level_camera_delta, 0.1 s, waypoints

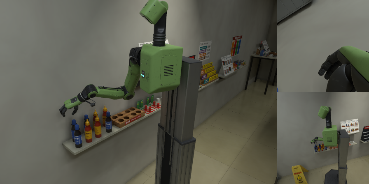R -444 607 1174, -39 86 32, -82 -16 -55, 42, tips 15 18 124, 24 75 126, 6 75 125, -10 40 66. Base. Camera 844, 1 36 93, 100 -2 0

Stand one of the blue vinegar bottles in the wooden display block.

R519555534505495498501t500501500i500500500m500501500r500500501 B500500501
